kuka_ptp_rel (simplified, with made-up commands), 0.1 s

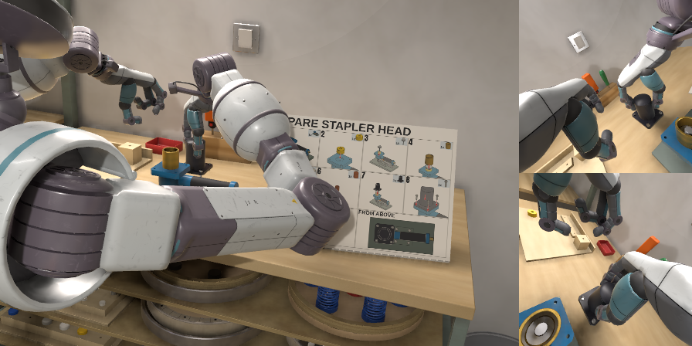R joints 108 23 -56 98 64 -83 19, 784 74 128, -1 0 -100, 70 72 -1, 42, tips 22 26 153, 34 88 155, 9 89 154. L joints 110 60 -56 123 59 -75 55, 739 198 191, 19 -15 -97, -97 11 -21, 26, tips 24 -25 134, 25 -89 135, 8 -54 92. Torso joints 287. Base. Camera -324 -712 594, 82 44 -37, 49 -87 6

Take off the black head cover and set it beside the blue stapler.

R: PTP_REL {A1 -0.50, A2 -0.02, A3 -0.44, A4 -0.29, A5 -0.53, A6 0.30, A7 -0.40}
R: GRIP(27.6)
L: PTP_REL {A1 -2.60, A2 2.58, A3 0.20, A4 2.51, A5 -0.69, A6 3.83, A7 -0.53}
L: GRIP(21.9)
L: SET_thumb({thumb_x 0.0, thumb_y -6.1, thumb_z -2.4})
L: SET_index({index_x 0.4, index_y 6.1, index_z -1.5})
L: SET_middle({middle_x 0.0, middle_y -0.3, middle_z -2.5})
